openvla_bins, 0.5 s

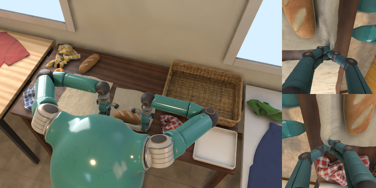R 21 188 1373, -5 69 72, 27 -69 67, 0, tips 0 -9 145, 12 2 147, -12 3 146. L -206 132 1405, -5 69 72, -29 68 -67, 0, tips 0 5 145, 12 -3 147, -12 -5 147. Base. Camera 2050, 2 -58 -81

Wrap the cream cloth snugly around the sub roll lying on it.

130 121 130 125 127 128 1 128 128 128 128 128 128 128 128 128 130 121 129 125 127 128 0 128 128 128 128 128 128 128 128 128 128 128 128
